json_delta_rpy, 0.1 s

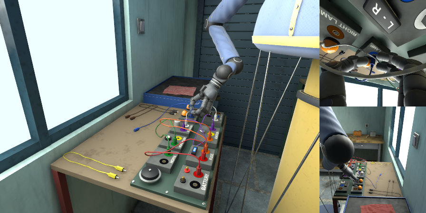R 326 -333 57, 58 4 -82, -17 98 -8, 18, tips 0 -22 159, 15 19 160, -15 19 160. Base. Camera 600 580 453, -10 -93 -36, -99 10 1

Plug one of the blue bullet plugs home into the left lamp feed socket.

{"arm": {"position": {"x": 0.6, "y": 0.3, "z": 0.8}, "rotation": {"roll": 0.5, "pitch": 2.8, "yaw": 0.1}}}
